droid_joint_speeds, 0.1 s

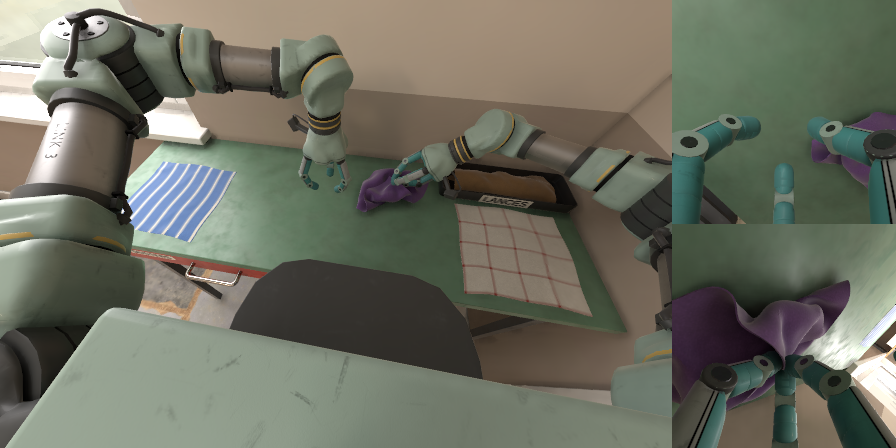R joints 83 38 -94 82 -72 62 100, 565 -80 792, 0 70 -71, -4 71 70, 0, tips 0 -10 148, 4 4 149, -6 5 148. L joints 103 28 -100 106 -113 100 46, 476 99 849, 3 0 -100, 100 0 3, 45, tips 0 31 146, 27 -15 147, -27 -15 147. Torso joints 220. Base. Head 10 56. Camera 96 12 1243, 55 10 -83, 17 -99 0

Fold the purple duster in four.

[0.09, 0.09, 0.00, 0.20, -0.03, -0.01, 0.15, 0.65, 0.000, 0.000, 0.000, 0.000, 0.000, 0.000, 0.000, 0.000, 0.000, 0.00, 0.00, 0.00, 0.00, 0.00, 0.00, 0.00, 0.68, 0.000, 0.000, 0.000, 0.000, 0.000, 0.000, 0.000, 0.000, 0.000, 0.000, 0.000, 0.000, 0.00, 0.00, 0.00]
